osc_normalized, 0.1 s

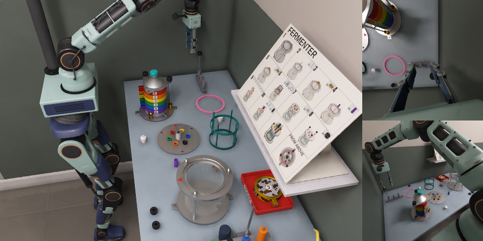R 583 259 236, -1 -1 -100, -19 98 -1, 45. Base. Camera 235 -1204 1065, 15 73 -67, 98 -20 0

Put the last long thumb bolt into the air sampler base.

[0.089, 0.050, -0.006, -0.003, 0.012, 0.238, 0.34, 0.000, 0.000, 0.000]
